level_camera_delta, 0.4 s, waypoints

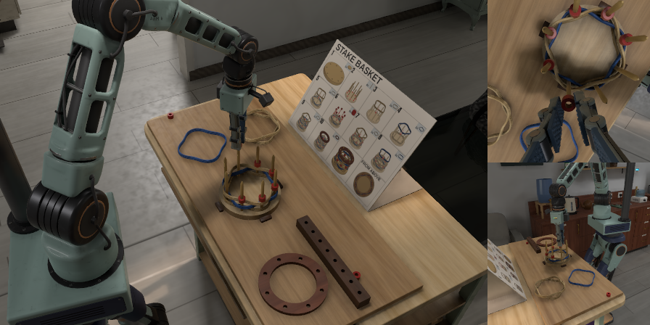R -11 873 973, -1 100 1, -35 0 -94, 18. Base. Camera 1874, 0 70 71, 100 0 0

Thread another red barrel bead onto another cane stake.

R500522500500500500482
